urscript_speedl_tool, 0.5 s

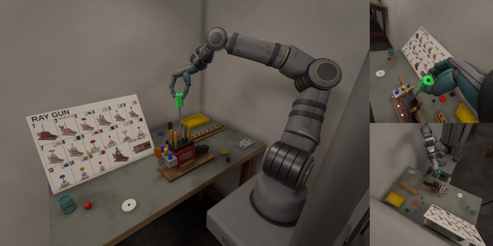R -26 184 594, -15 95 -28, -89 -1 45, 20, tips 13 22 104, 20 54 106, 5 55 105. Base. Camera 507, -1 45 89, 100 3 0

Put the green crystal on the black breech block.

speedl(in_tool([-0.007, 0.000, 0.022, 0.00, 0.00, 0.00]), a=5)
rq_move(238)
set_thumb([-0.003, 0.000, -0.001])
set_index([0.000, 0.000, 0.000])
set_middle([0.000, 0.000, 0.000])
set_base([0.000, 0.000, 0.000])
